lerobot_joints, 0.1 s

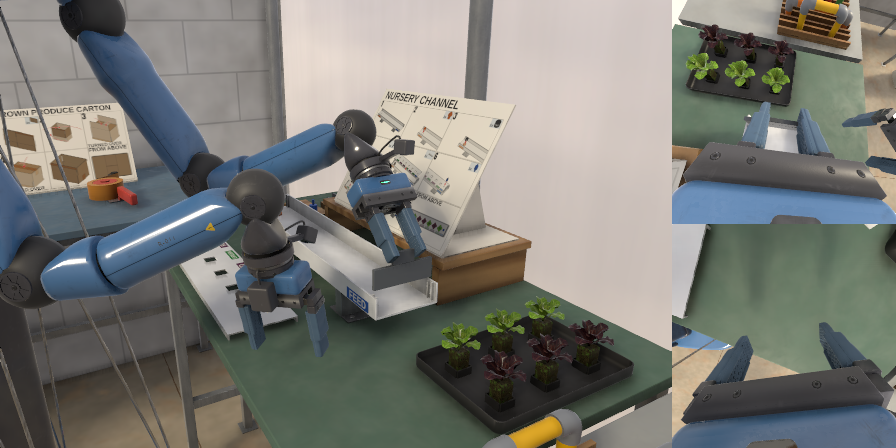R joints -13 16 98 3 -106 114, 537 -93 909, 12 9 -99, 98 -17 10, 94. L joints -7 29 86 28 -81 142, 690 33 1012, 45 -53 -72, -76 -65 0, 39. Torso joints 706. Base. Camera 758 -739 1321, -21 92 -33, 98 22 -2
{"right_j1.pos": -13.5, "right_j2.pos": 16.2, "right_j3.pos": 98.1, "right_j4.pos": 3.4, "right_j5.pos": -106.4, "right_j6.pos": 114.4, "right_grip.pos": 100, "left_j1.pos": -7.2, "left_j2.pos": 29.3, "left_j3.pos": 85.6, "left_j4.pos": 28.4, "left_j5.pos": -80.7, "left_j6.pos": 141.8, "left_grip.pos": 41, "t1.pos": 706.0, "forward.pos": 0.0, "left.pos": 0.0, "turn_left.pos": 0.0}

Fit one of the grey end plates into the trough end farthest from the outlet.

{"right_j1.pos": -13.5, "right_j2.pos": 16.2, "right_j3.pos": 98.1, "right_j4.pos": 3.4, "right_j5.pos": -106.3, "right_j6.pos": 114.4, "right_grip.pos": 100, "left_j1.pos": -7.3, "left_j2.pos": 29.7, "left_j3.pos": 84.4, "left_j4.pos": 28.5, "left_j5.pos": -79.9, "left_j6.pos": 141.4, "left_grip.pos": 33, "t1.pos": 706.0, "forward.pos": 0.0, "left.pos": 0.1, "turn_left.pos": 0.0}
